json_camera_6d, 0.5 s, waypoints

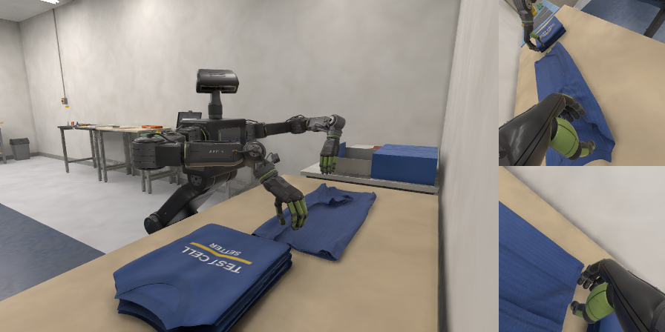R 118 161 816, 5 98 18, 84 5 -54, 32, tips 15 23 124, 21 70 125, 4 70 125, -13 71 121, -27 73 109. L 363 12 1341, 11 92 38, 53 -38 76, 50, tips 15 -14 125, 21 -79 125, 4 -79 126, -13 -79 121, -27 -82 109. Base. Camera 1202, 0 -98 -21
{"right": {"position": [0.118, 0.161, 0.816], "rotation": [0.539, -0.179, 0.823, 0.841, 0.052, -0.539], "gripper": 0.032, "thumb": [0.015, 0.023, 0.124], "index": [0.021, 0.070, 0.125], "middle": [0.004, 0.070, 0.125], "ring": [-0.013, 0.071, 0.121], "little": [-0.027, 0.073, 0.109]}, "left": {"position": [0.363, 0.012, 1.341], "rotation": [-0.842, -0.114, 0.527, 0.527, -0.381, 0.759], "gripper": 0.050, "thumb": [0.015, -0.014, 0.125], "index": [0.021, -0.079, 0.125], "middle": [0.004, -0.079, 0.126], "ring": [-0.013, -0.079, 0.121], "little": [-0.027, -0.082, 0.109]}, "base": [0.000, 0.000, 0.000]}

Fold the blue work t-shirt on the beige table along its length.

{"right": {"position": [0.118, 0.161, 0.816], "rotation": [0.539, -0.180, 0.823, 0.841, 0.052, -0.539], "gripper": 0.032, "thumb": [0.015, 0.023, 0.124], "index": [0.021, 0.070, 0.125], "middle": [0.004, 0.071, 0.126], "ring": [-0.013, 0.070, 0.122], "little": [-0.028, 0.072, 0.109]}, "left": {"position": [0.359, 0.083, 1.365], "rotation": [-0.841, -0.122, 0.527, 0.530, -0.379, 0.759], "gripper": 0.050, "thumb": [0.015, -0.014, 0.125], "index": [0.021, -0.079, 0.125], "middle": [0.004, -0.079, 0.126], "ring": [-0.012, -0.080, 0.121], "little": [-0.027, -0.081, 0.109]}, "base": [0.000, 0.000, 0.000]}
